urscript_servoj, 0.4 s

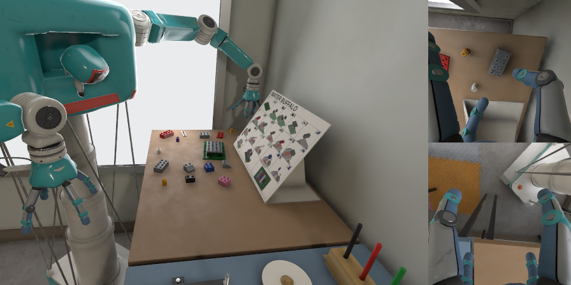R joints 49 54 -74 135 59 -86 -1, 272 -201 111, 0 1 -100, 0 100 1, 126, tips 0 -73 123, 72 0 123, 0 72 123, -72 0 123. L joints 56 88 -97 63 120 -54 -115, 363 689 110, 1 -1 -100, 5 100 -1, 54, tips 0 33 123, 97 0 108, 0 -34 123, -96 0 109. Torso joints 524. Base. Camera 738 -415 478, -41 81 -42, 88 48 6
servoj([0.8522, 0.9483, -1.2905, 2.3506, 1.0310, -1.5086, -0.0182]) # right
rq_move(0) # right
set_thumb([0.000, -0.073, 0.123]) # right
set_index([0.072, 0.000, 0.123]) # right
set_middle([0.000, 0.072, 0.123]) # right
set_ring([-0.072, 0.000, 0.123]) # right
servoj([0.9781, 1.5278, -1.6962, 1.1042, 2.1001, -0.9413, -2.0146]) # left
rq_move(147) # left
set_thumb([0.000, 0.033, 0.123]) # left
set_index([0.097, 0.000, 0.108]) # left
set_middle([0.000, -0.034, 0.123]) # left
set_ring([-0.096, 0.000, 0.109]) # left
set_torso([0.524])
set_base([0.000, 0.000, 0.0000])

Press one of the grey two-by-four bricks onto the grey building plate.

servoj([0.8511, 0.9472, -1.2918, 2.3490, 1.0290, -1.5078, -0.0185]) # right
servoj([0.9608, 1.4494, -1.7796, 1.0180, 2.1914, -0.8761, -1.7069]) # left
rq_move(146) # left
set_thumb([0.000, 0.033, 0.124]) # left
set_index([0.096, 0.000, 0.108]) # left
set_middle([0.000, -0.033, 0.123]) # left
